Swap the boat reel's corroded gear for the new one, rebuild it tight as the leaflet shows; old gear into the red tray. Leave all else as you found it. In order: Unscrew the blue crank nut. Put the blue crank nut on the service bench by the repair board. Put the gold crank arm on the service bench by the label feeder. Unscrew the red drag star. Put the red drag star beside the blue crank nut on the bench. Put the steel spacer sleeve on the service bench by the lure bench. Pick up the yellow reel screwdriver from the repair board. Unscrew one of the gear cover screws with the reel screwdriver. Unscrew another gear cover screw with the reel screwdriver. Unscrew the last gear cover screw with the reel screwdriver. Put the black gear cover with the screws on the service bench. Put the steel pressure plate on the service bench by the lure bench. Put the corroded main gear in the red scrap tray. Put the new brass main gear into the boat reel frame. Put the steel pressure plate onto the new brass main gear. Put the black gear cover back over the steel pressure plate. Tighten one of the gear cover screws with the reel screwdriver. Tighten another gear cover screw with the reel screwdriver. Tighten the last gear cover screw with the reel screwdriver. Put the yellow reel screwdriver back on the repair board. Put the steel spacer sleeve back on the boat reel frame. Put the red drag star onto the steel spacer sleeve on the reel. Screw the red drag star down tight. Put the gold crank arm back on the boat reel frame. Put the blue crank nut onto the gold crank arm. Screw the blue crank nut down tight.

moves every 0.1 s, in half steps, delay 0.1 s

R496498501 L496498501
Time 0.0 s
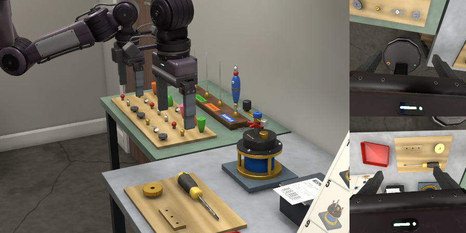C521 R493602526500600500456500590110e431506494 L462624639500600500543500410110e380601658

B500497505
B499489517
B498478534
B498469549
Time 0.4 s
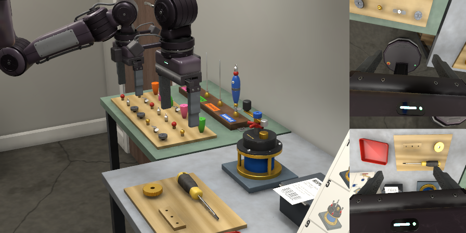C521 R498602530500600500452500588110e438506494 L461624641500600500548500412110e379601655

B498462559
L502500498 B498457565
B498457567
B499459564
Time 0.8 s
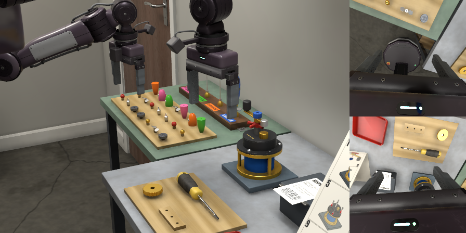C521 R515602539500600500438500578110e458507494 L460624642500600500562500422110e376601645

B499465555
B499473543
B499483528
B499493512
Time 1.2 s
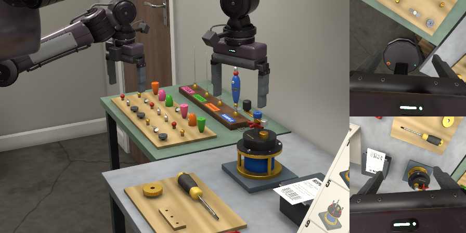C521 R529602551500600500427500568110e481506499 L459624645500600500573500432110e374601633

hold
hold
hold
hold
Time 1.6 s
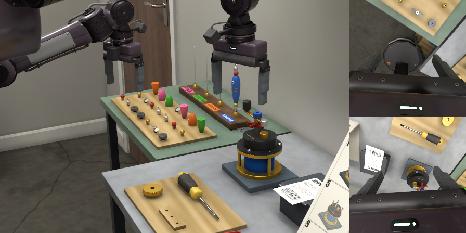C521 R529602552500600500426500567110e483506499 L457624646500600500574500433110e374601632

hold
hold
hold
hold
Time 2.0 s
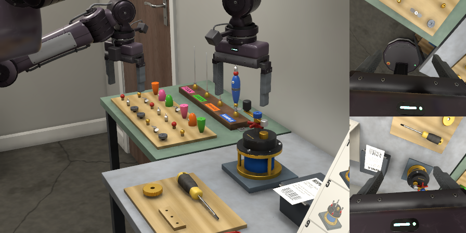C521 R529602552500600500426500567110e484506499 L458624645500600500574500433110e375601632

E500502
L498498500 E498518
E495542
E493562
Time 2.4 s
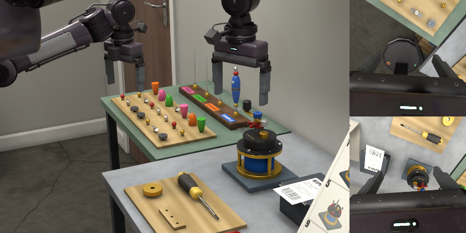C521 R529602552500600500426500567110e484506499 L458624645500600500574500433110e375601632

E493562
E495543
hold
hold
